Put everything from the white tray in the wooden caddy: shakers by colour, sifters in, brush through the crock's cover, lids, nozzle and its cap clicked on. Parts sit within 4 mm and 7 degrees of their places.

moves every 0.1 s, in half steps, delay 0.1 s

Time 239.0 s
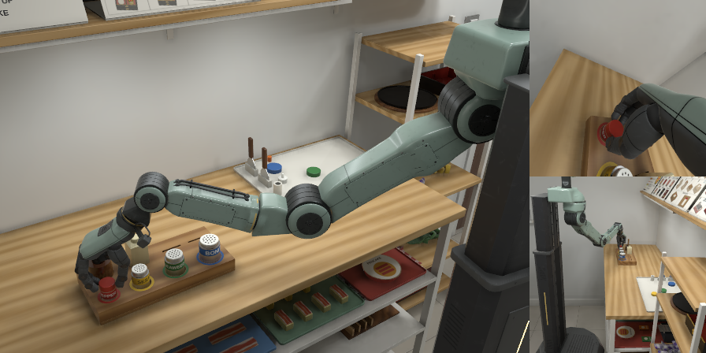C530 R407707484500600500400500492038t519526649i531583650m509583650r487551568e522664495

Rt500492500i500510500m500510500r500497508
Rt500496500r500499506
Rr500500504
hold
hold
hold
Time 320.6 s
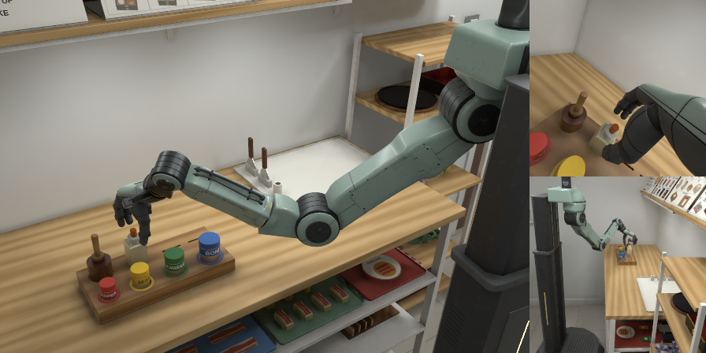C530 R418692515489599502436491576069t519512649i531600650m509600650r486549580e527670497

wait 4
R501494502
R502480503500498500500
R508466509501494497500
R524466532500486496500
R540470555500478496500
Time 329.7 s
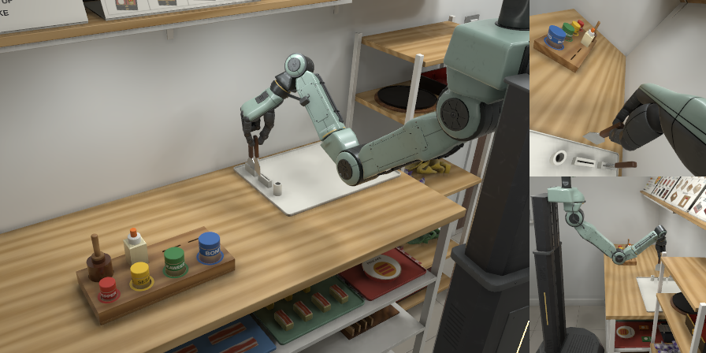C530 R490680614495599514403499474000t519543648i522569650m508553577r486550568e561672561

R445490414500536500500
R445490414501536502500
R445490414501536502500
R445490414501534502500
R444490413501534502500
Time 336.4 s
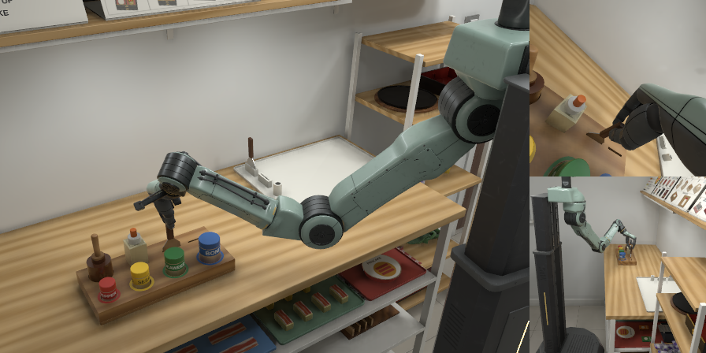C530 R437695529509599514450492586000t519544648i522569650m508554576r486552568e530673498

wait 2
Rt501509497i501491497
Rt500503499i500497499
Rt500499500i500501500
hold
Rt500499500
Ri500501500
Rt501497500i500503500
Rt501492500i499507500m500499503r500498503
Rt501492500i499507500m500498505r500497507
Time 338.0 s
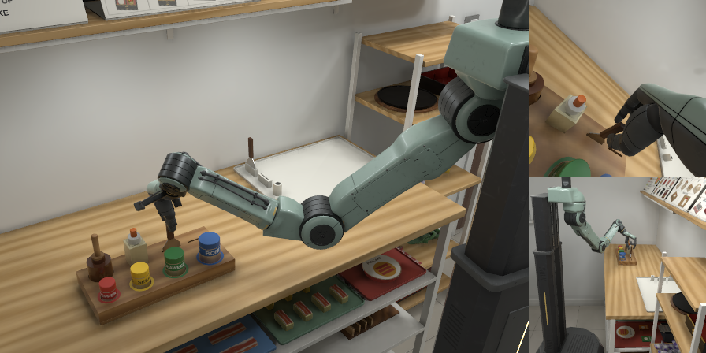C530 R437695529509599514450492586013t520533648i521579650m508552585r487549579e530673498

Rm500500503
Rm499500503
R500494500
R500478500m500500501
R501462502500502500500
R504446507501508502500
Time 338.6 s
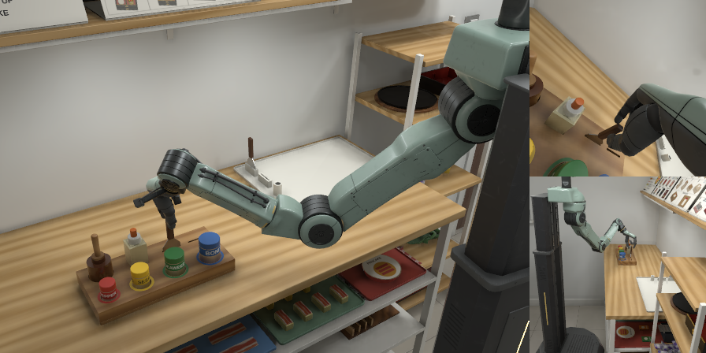C530 R437692529509599514450492586014t520533648i521580650m508552589r487549579e529673498

R510436517500518504500
R518442538501526509500
R527458558501532509500
R537472574501534509500
R541482585501534509500
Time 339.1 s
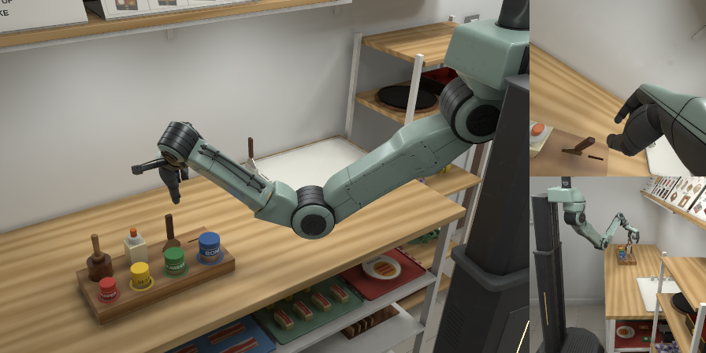C530 R441678539505599513471489595014t520533648i521579650m508552589r487549579e525668501

R544492590502534508500
R545496592502534508500
R546498594501534509500
R546500594502532511500
R546500594503532510500
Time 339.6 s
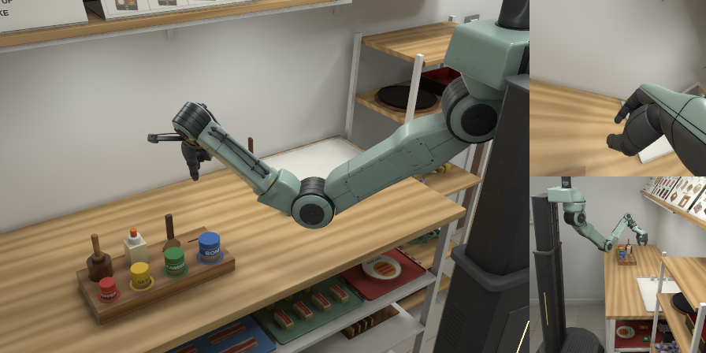C530 R453676565499599513505487599014t520533648i521579650m508552589r487549579e527669512

R546500594502534508500
R546500594502534508500
R546500594502532508500
R545498592501532509500
R545498592502532511500
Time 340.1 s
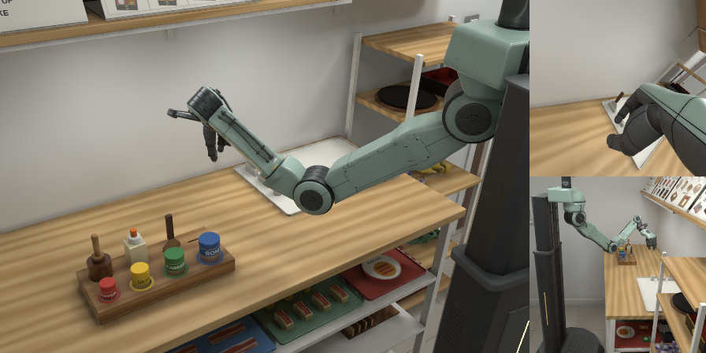C530 R466676591495599515537488592014t520533648i521579650m508552589r487549579e530669525

R546500594503532510500
R546500594502532508500
R545498592501532509500
R545500592502534511500
R546500594502534511500
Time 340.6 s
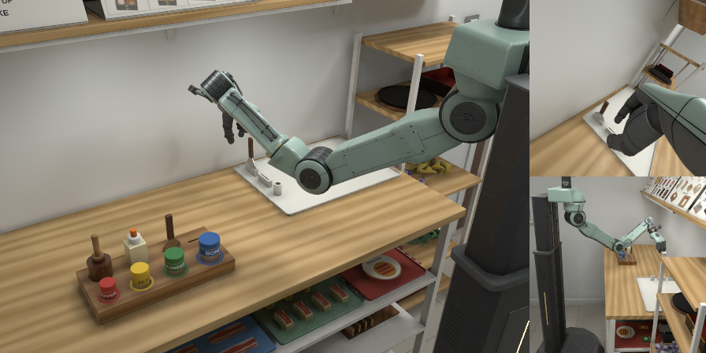C530 R478676617491598518565492576014t520533648i521579650m508552589r487549579e532663540

R544502590502532511500
R541506585503532510500
R537512574502530508500
R525520550501522506500
R513528525502514503500
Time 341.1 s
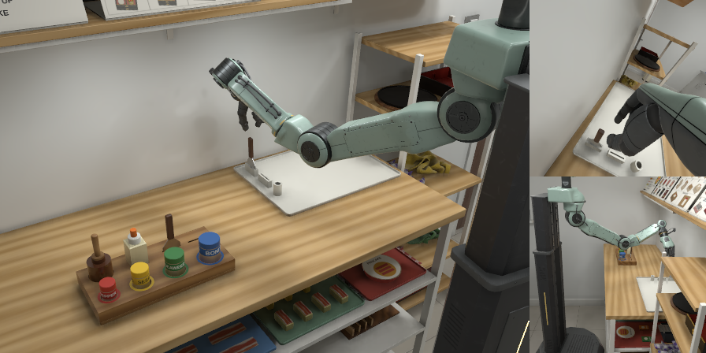C530 R489678641488597522585498553014t520533648i521579650m508552589r487549579e535653555

R505530509501506502500
R501526502
R500518500
hold
R500502500
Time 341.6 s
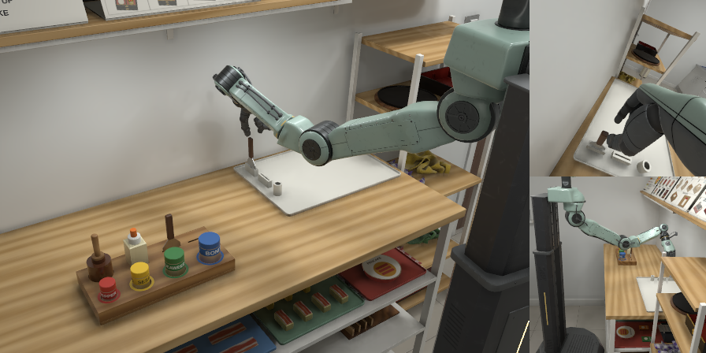C530 R490685643488597523587499549014t520533648i521579650m508552589r487549579e536653557

hold
hold
hold
R490508511
R483520519
R488536514
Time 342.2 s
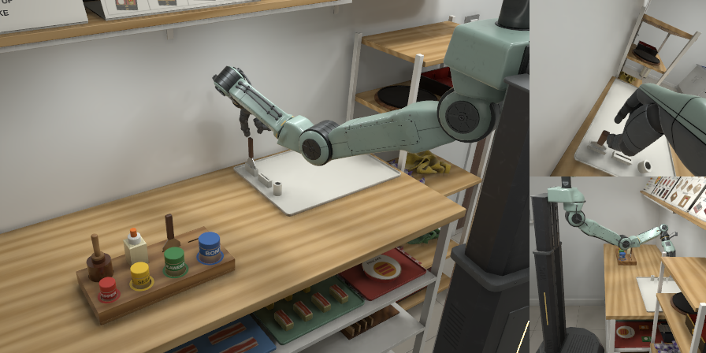C530 R489686644488597523587499549014t520533648i521579650m508552589r487549579e535651558

R494550506
R500544500
R502530499
R502514499
hold
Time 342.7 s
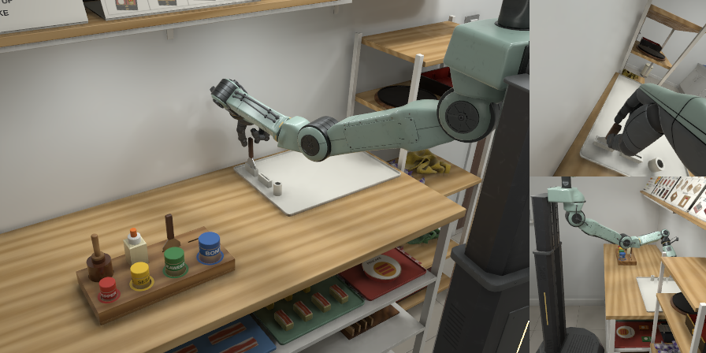C530 R488697646488597523587499549014t520533648i521579650m508552589r487549579e535650558

hold
Rt500501500i500498500
Rt499504500i500495500
Ri500495500
Rt500504500i501494500
Rt501504500i501494500
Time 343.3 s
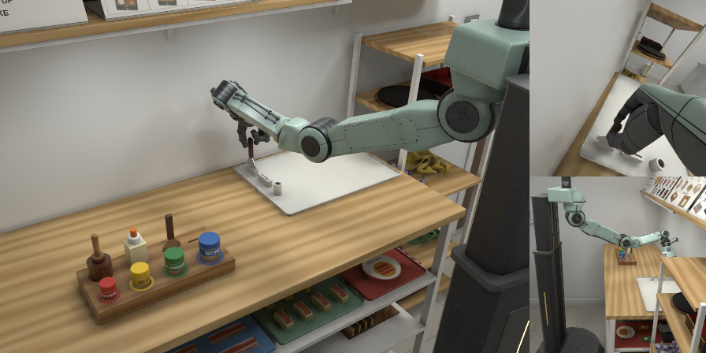C530 R488697646488597523587499549008t519536648i521575650m508552589r487549579e535651558

Rt500504500i500494500
Rt500504500i500494500
Rt500504500i501494500
Rt500502499i501496498
Rt501507498i502492497m500500498r500500498
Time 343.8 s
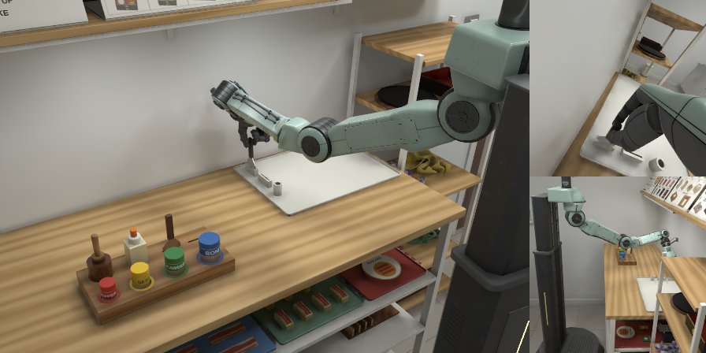C530 R488697646488597523587499549001t520540649i521568651m508552589r487549579e535651558

Rt501512496i502489495m500500496r500500496
Rt501513496i501488496
R500496500t501513496m500500496r500500497
R500480500i502488496m500500496r500500497
R500462500m500500496r500500497
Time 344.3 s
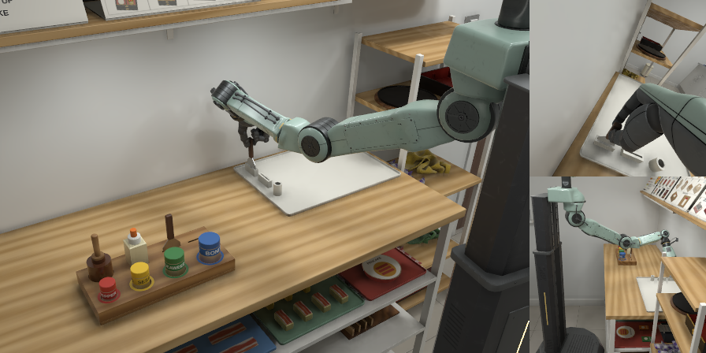C530 R488697646488597523587499549000t519541648i522567650m508552585r487549575e535651558

R500452500m500500496r500501497
R498448497500496500500m500500496r500501497
R494456482500486500500
R490466464500478500500m500501497r500501497
R482476443500472500500
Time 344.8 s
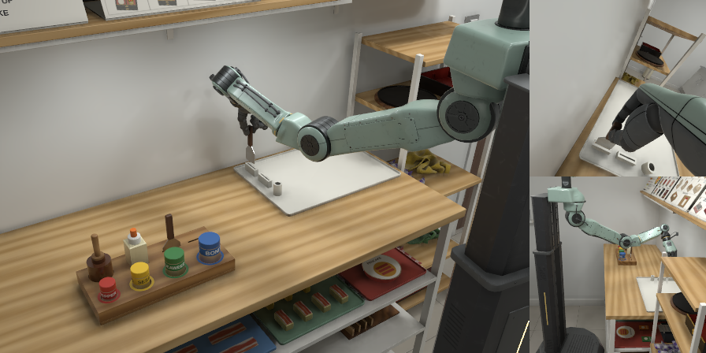C530 R487685644487597522584499554000t519542648i522567650m508553579r487550570e535651557

R477480430498468501500
R475486422497466499500t502512497m500500499r500501499
R474488418499464498500
R473492416500464500500
R472492414498466501500
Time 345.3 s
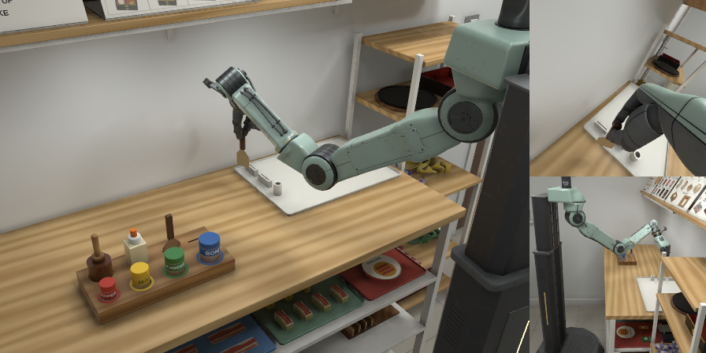C530 R481679624481597517564500577000t519542648i522567650m508554576r486551568e538666545

R472492414497466499500
R471492415499466498500
R471492415499466498500
R472492414497464499500
R472492414497464499500
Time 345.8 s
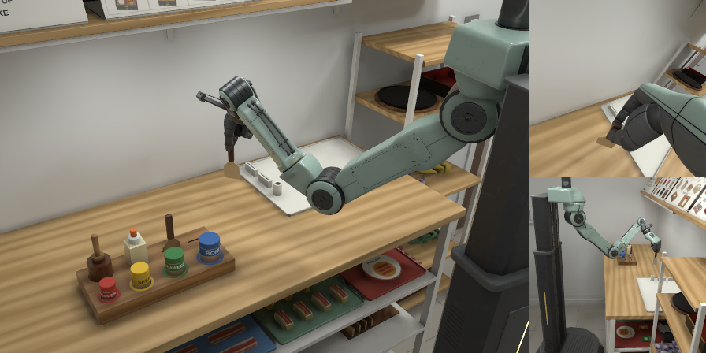C530 R473677600477597509535499594000t519542648i522567650m508554576r486551568e540675533

R472490417498466501500
R471492415498466501500
R471492415497466499500
R471492415497466499500
R472490417497464499500
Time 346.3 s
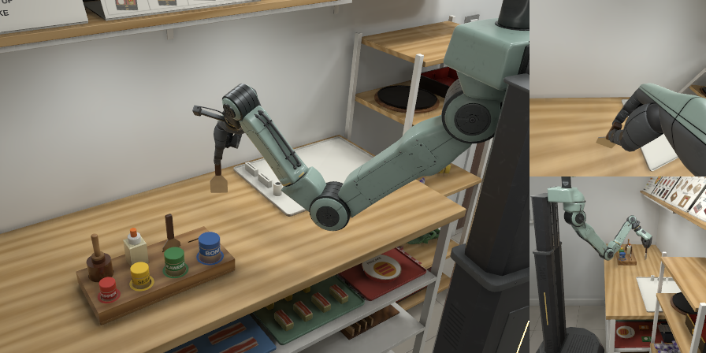C530 R465674576475597500502500600000t519542648i522567650m508554576r486551568e541679523

R472490417498464501500
R472492417498466501500
R473496419497466499500
R473498423497466499500
R478504436498470501500
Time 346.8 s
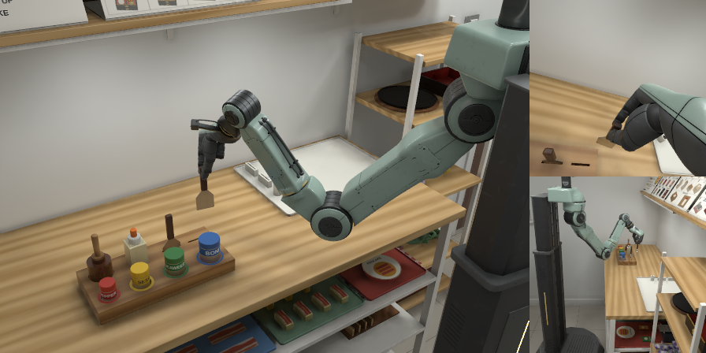C530 R457672552477597492469501595000t519542648i522567650m508554576r486551568e540681515

R484510449498474501500t503512496
R490524471498482501500
R496534489498490501500
R499534498
R501526502
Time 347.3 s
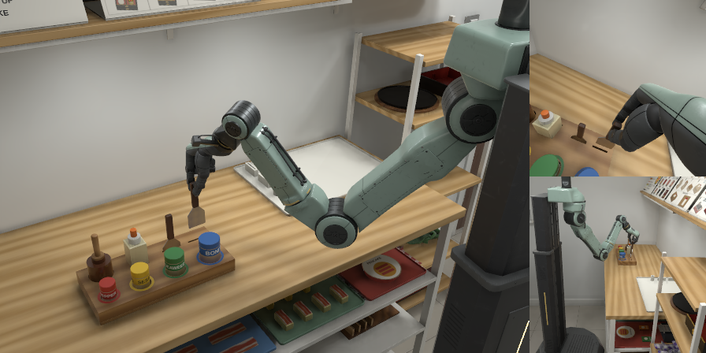C530 R453677540480597486450502586000t520542648i522567650m508554576r486551568e543684512

R501514502
R503506501
R500502500
hold
R500500500
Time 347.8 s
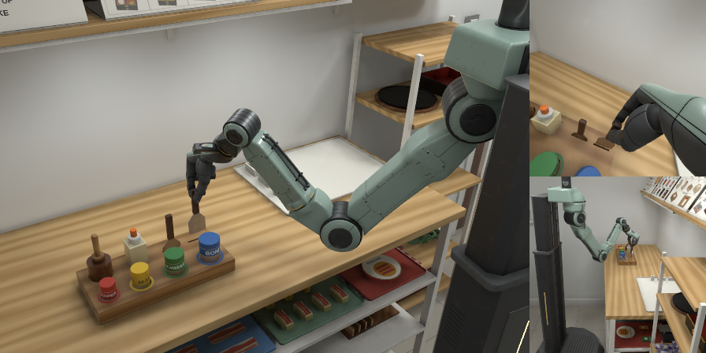C530 R453681540480597486450502586000t520542648i522567650m508554576r486551568e545685511

hold
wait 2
R498510501500502500500
R497520502
R498520501500502500500
R500514500
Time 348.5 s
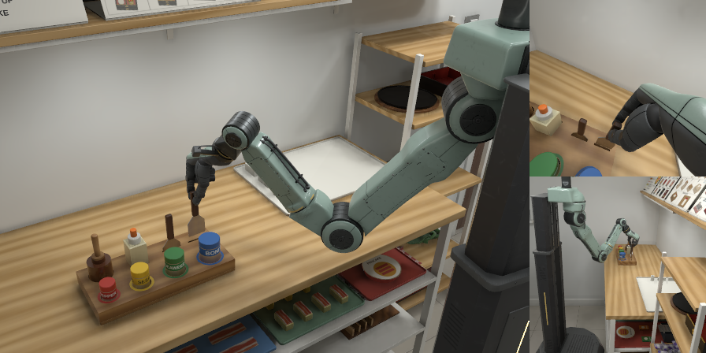C530 R453684540479597486450502587000t520542648i522567650m508554576r486551568e546686511

R500512500
R500514500
R500514500
R501512502
hold
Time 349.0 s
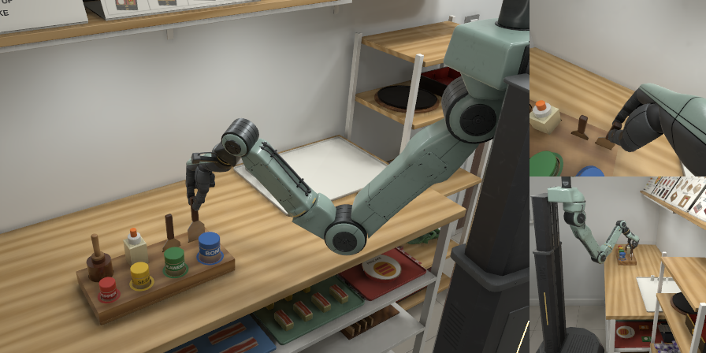C530 R453688540479597486451502587000t520542648i522567650m508554576r486551568e548688511

hold
hold
R502514499504500502500
R502530499506500506500
R503532501506500506500
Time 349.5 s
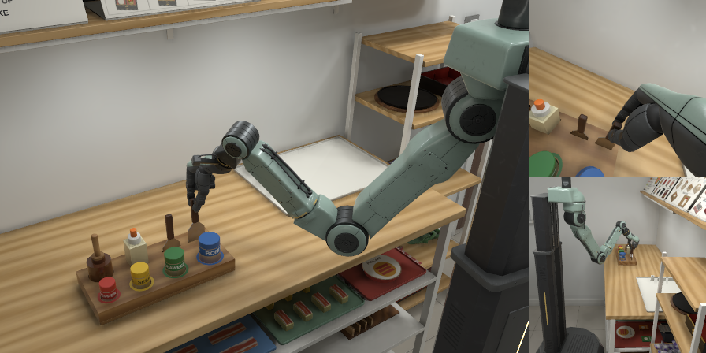C530 R453690540479597487451501587000t520542648i522567650m508554576r486551568e550689510

R503524501505500504500
R502514499
hold
hold
hold
hold
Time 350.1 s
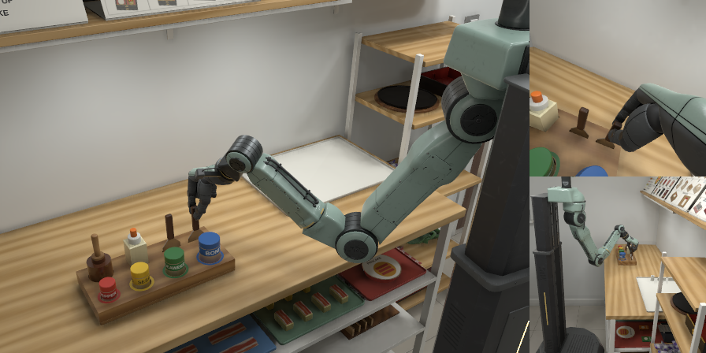C530 R453695540476597490451496587000t520542648i522567650m508554576r486551568e555692509

Rt501506498i501494498
Rt500501500i500499500
Rt500499500i500501500
hold
Rt500499500i500501500
Rt500499500i500501500
Rt500495500i499505500m500500501r500500501
Rt500491500i498510499m500500502r500498505
Rt500489500i498512499m500499508r500499506
Rt500489500i499512500m500499505r500499506
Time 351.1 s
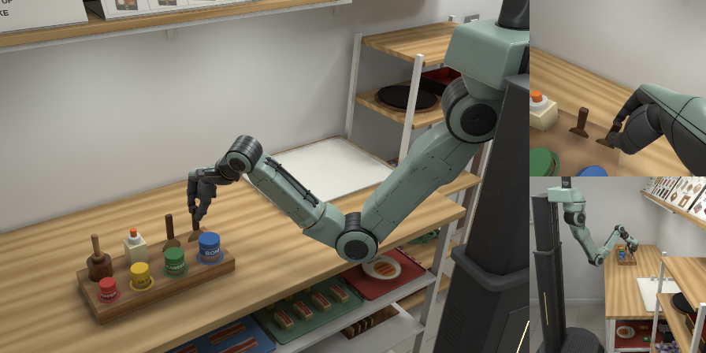C530 R453695540476597490451496587010t520535648i521574650m508554577r487551569e555692509

Rt500489500i499511500m500497506r500499506
Rt500489500i500511500m500498505r500499505
Rt500490500i500509500m499501506r500499504
Rt500495500i500506500
hold
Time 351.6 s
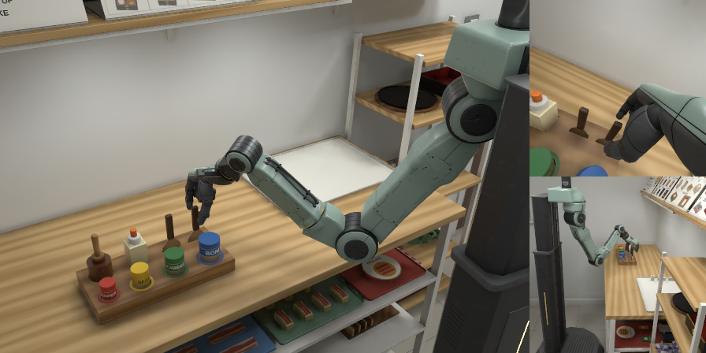C530 R453695540476597490451496587035t519518648i520593650m508551587r487549579e555692509

Rm500500501
Rt500501500
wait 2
R500498500
R500490500
R500474500
R500460504500496500500
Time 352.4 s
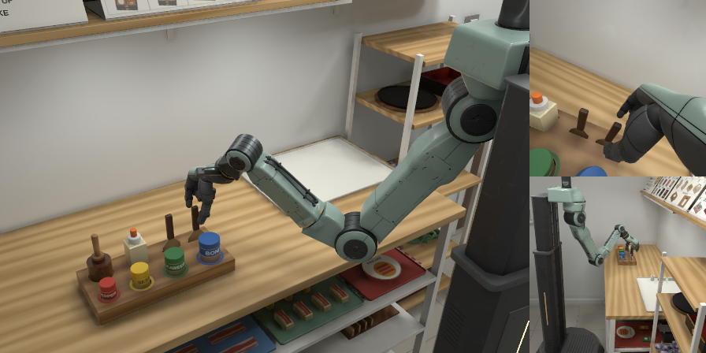C530 R453694540476597490451496587038t519517648i520596650m508552590r487548580e554691509

R503450510500490500500
R512450523501482497500
R520456542500474496500
R525464555500468496500
R527468561501466497500
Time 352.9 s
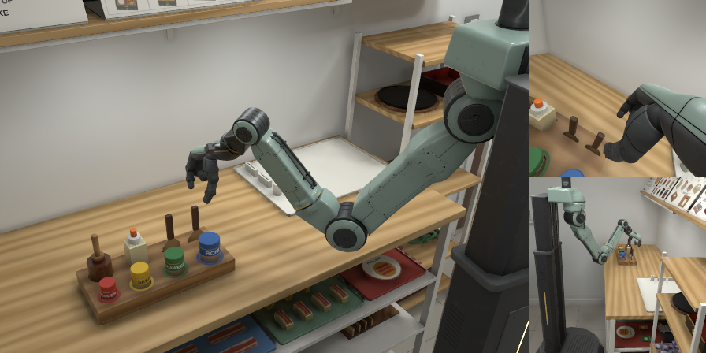C530 R456681547480597487437497578038t519517648i520596650m508552590r487548580e550688514

R528472563501468497500
R530474562500468496500
R527476558500470496500
R523482551501476497500
R519486540499482498500
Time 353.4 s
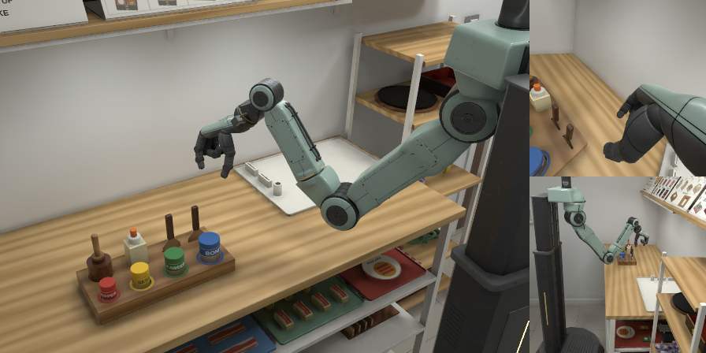C530 R464674563487598483417499555038t519517648i520596650m508552590r487548580e549683530

R514490527499488498500
R507492517500492500500
hold
hold
hold
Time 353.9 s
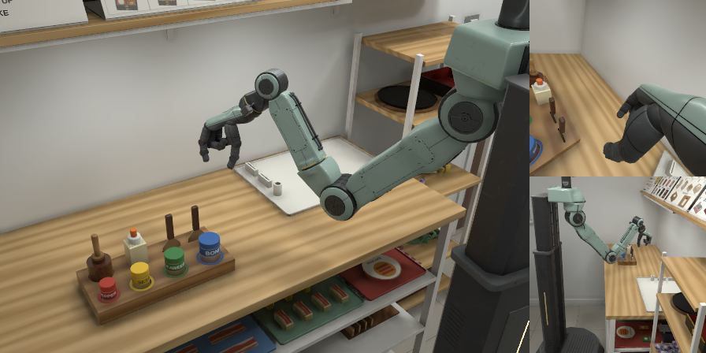C530 R467672569490598482412500548038t519517648i520596650m508552590r487548580e549681537

hold
hold
hold
hold
hold
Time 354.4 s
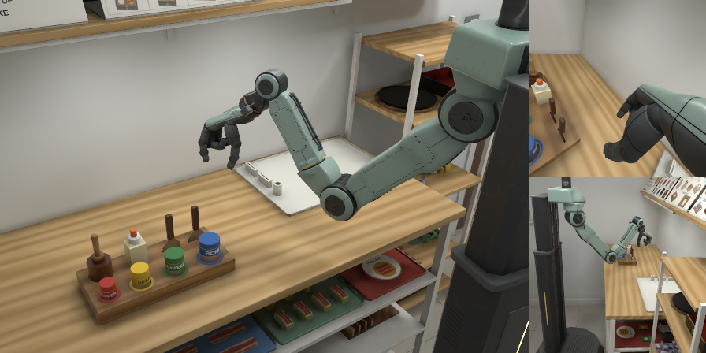C530 R467672569490598482412500548038t519517648i520596650m508552590r487548580e549681536

hold
